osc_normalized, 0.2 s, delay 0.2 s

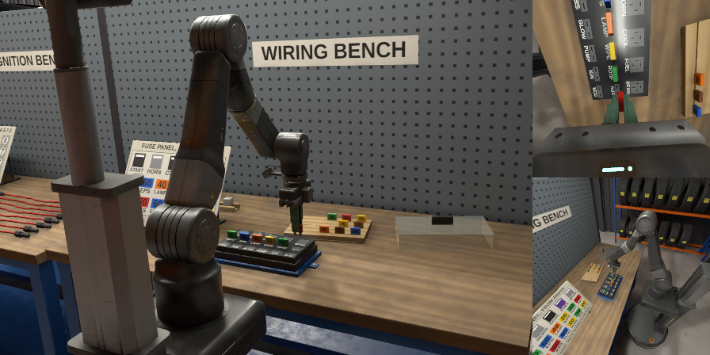R 483 -58 110, 1 0 -100, 100 0 1, 8. Base. Camera -799 -688 659, 84 47 -27, 47 -88 -6

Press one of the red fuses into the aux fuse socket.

[0.001, 0.003, -0.042, 0.000, 0.000, 0.000, 1.00, 0.000, 0.000, 0.000]
